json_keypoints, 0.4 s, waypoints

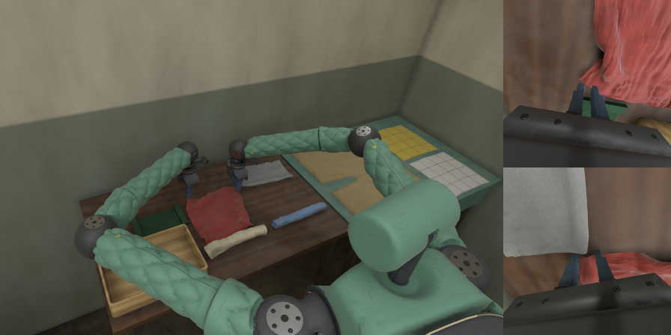R 903 57 14, 0 0 -100, -99 -15 0, 29. L 871 281 58, 0 0 -100, -99 -14 0, 14. Camera -224 486 1073, 72 -32 -62, -35 -93 7
{"right": {"points": [902.6, 56.8, 133.5, 927.0, 60.6, 13.6, 878.8, 53.4, 13.5]}, "left": {"points": [871.5, 280.0, 177.7, 854.6, 278.1, 57.7, 888.2, 283.0, 57.7]}}

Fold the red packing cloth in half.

{"right": {"points": [902.5, 56.9, 131.8, 932.1, 60.7, 12.1, 875.0, 52.1, 11.6]}, "left": {"points": [871.2, 278.6, 136.2, 855.8, 276.9, 16.2, 886.5, 281.4, 16.2]}}
